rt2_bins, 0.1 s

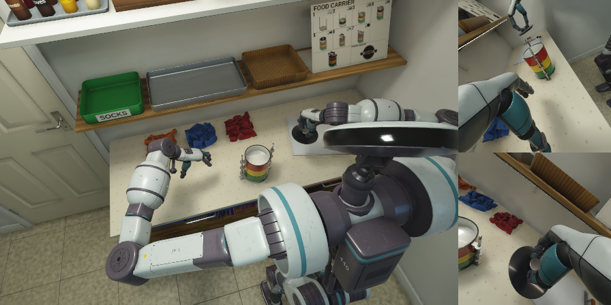R 539 -163 1051, -1 0 -100, 100 7 -1, 27, tips 22 34 153, 30 81 154, 6 81 155. L 542 387 951, 0 1 -100, -25 97 1, 119, tips 21 14 152, 30 -130 154, 6 -130 154. Base. Camera -160 389 2036, 56 -14 -81, -27 -96 -2

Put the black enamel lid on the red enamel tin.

0 127 143 130 128 128 130 228 128 128 128 128 128 128 128 128 128 128 128 128 128 128 128 0 128 128 128 128 128 128 128 128 128 128 128 128
